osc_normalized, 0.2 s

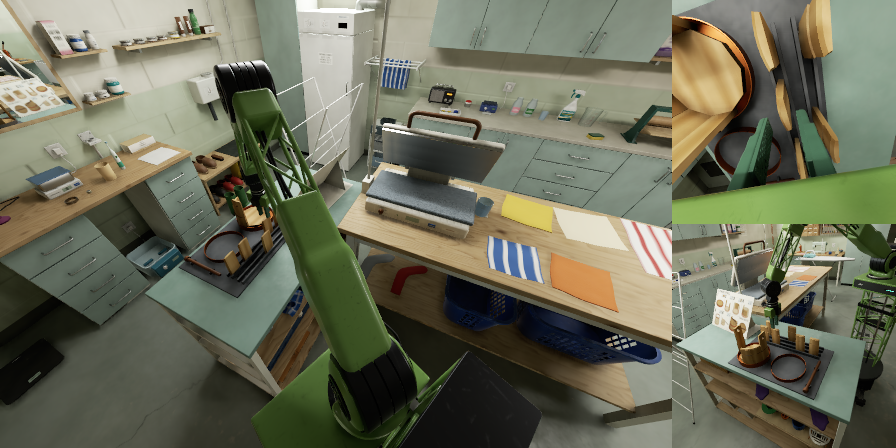R 898 -177 153, 0 0 -100, -92 -39 0, 32. Base. Camera 2 141 952, 54 -47 -70, -66 -75 0

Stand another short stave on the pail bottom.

[0.003, -0.005, -0.057, 0.000, 0.000, 0.000, 0.38, 0.000, 0.000, 0.000]
